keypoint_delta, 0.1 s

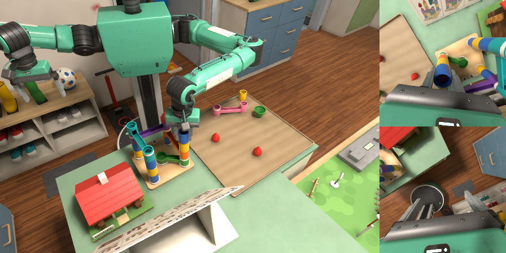R -514 490 640, 0 100 0, -97 0 -23, 110. L -29 619 557, 0 100 0, -100 0 5, 37. Base. Camera 1561, -1 71 70, 100 1 0

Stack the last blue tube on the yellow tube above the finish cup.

R500500500500500500500500500 L499506500511500500490500501
